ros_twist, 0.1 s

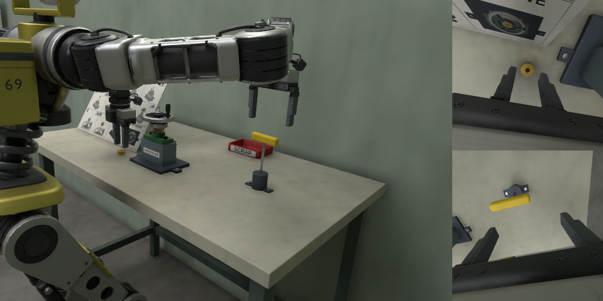R 434 -350 214, 0 0 -100, 1 -100 0, 104. L 321 161 44, 1 1 -100, 0 -100 -1, 38. Base. Camera -295 -838 388, 72 62 -30, 67 -74 6

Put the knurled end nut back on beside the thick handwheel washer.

right_twist: {linear: {x: 0.000, y: 0.000, z: 0.000}, angular: {x: 0.00, y: 0.00, z: 0.00}}
right_gripper: {position: 0.104}
left_twist: {linear: {x: 0.000, y: 0.003, z: -0.085}, angular: {x: -0.07, y: 0.05, z: 0.00}}
left_gripper: {position: 0.038}
cmd_vel: {linear: {x: 0.000, y: 0.000}, angular: {z: 0.00}}
